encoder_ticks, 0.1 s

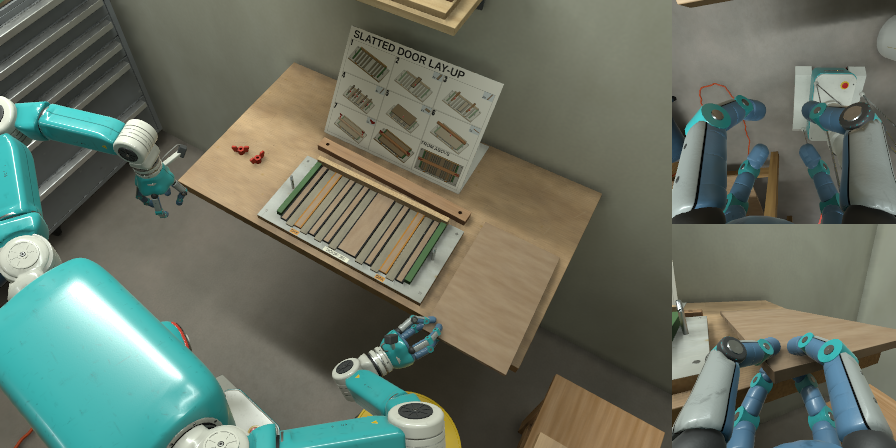R joints 75 58 -115 111 -26 -102 -93, 554 -352 837, 94 -31 13, -14 -72 -68, 12, tips 0 -14 123, 13 0 123, 0 12 123, -12 0 123. L joints 93 86 -73 130 -73 87 20, 359 291 934, 1 0 -100, 71 -70 1, 44, tips 0 29 123, 29 0 123, 0 -29 123, -29 0 123. Torso joints 332. Base. Camera 64 -539 2005, 40 38 -84, 66 -75 -3
2903,2702,736,3312,1751,887,994,12,0,-14,123,13,0,123,0,12,123,-12,0,123,3106,3021,1218,3521,1219,3036,2271,44,0,29,123,29,0,123,0,-29,123,-29,0,123,332,0,0,2048

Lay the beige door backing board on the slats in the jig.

2956,2737,718,3366,1739,872,983,0,0,18,96,-29,0,78,0,-31,77,29,0,78,3105,3023,1218,3523,1218,3035,2271,44,0,29,123,29,0,123,0,-28,123,-29,0,123,332,0,0,2048
